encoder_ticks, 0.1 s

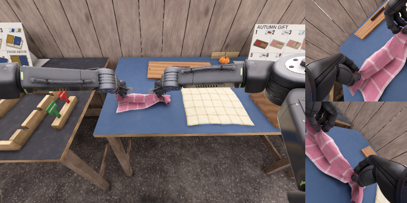R joints 101 25 -112 97 58 -52 72, 587 -30 54, 5 1 -100, 96 27 5, 0, tips 14 38 102, 18 49 105, 4 50 104, -10 45 102, -23 46 92. L joints 107 40 -119 106 55 -55 81, 580 142 59, 6 0 -100, -100 4 -6, 1, tips 14 -36 102, 18 -48 105, 3 -50 104, -10 -46 102, -24 -48 92. Torso joints 611. Base. Head 0 46. Camera 135 1 482, 69 0 -72, 0 -100 0
3199,2336,769,3148,2711,1454,2867,0,14,38,102,18,49,105,4,50,104,-10,45,102,-23,46,92,3261,2500,696,3257,2669,1424,2967,1,14,-36,102,18,-48,105,3,-50,104,-10,-46,102,-24,-48,92,611,0,0,2048,2048,2569

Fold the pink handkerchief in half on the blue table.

3216,2337,781,3143,2743,1445,2842,0,14,45,99,17,41,102,4,48,103,-10,45,102,-23,47,92,3279,2500,707,3249,2702,1417,2940,0,14,-43,99,17,-43,102,3,-49,104,-10,-46,102,-23,-48,92,611,0,0,2048,2048,2570
